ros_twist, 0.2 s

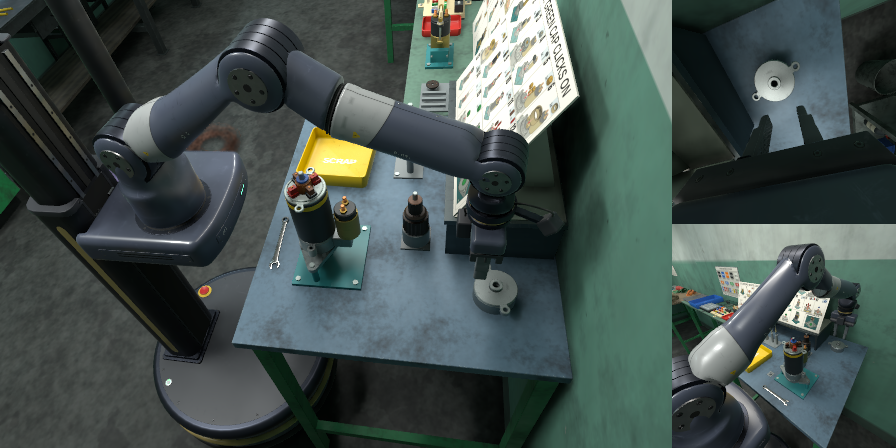R 683 -102 121, -1 -1 -100, -3 -100 1, 38. Base. Camera 617 -575 793, -22 61 -76, 97 17 -14

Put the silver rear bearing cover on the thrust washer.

twist: {linear: {x: 0.127, y: 0.006, z: -0.118}, angular: {x: 0.02, y: -0.02, z: 0.10}}
gripper: {position: 0.038}
cmd_vel: {linear: {x: 0.000, y: 0.000}, angular: {z: 0.00}}
